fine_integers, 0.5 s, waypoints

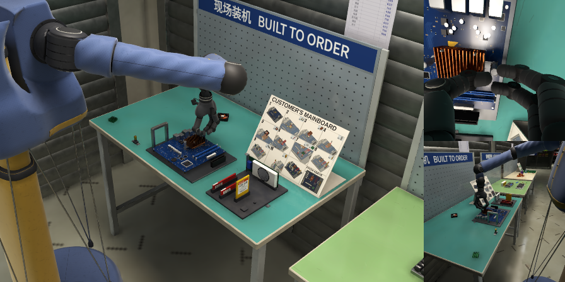R 689 -303 57, 0 1 -100, 100 -5 0, 2, tips 0 -15 159, 15 13 162, -15 5 158. Base. Camera -777 -1670 1309, 62 56 -54, 67 -74 1
68921,-30340,5694,-22775,-21620,-116,193,0,-1535,15943,1517,1290,16152,-1517,526,15779,0,0,0

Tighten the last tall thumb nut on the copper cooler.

69531,-30119,5675,-10968,-29398,-225,1485,0,-2011,15840,1517,1811,16054,-1517,1649,15994,2,8,4
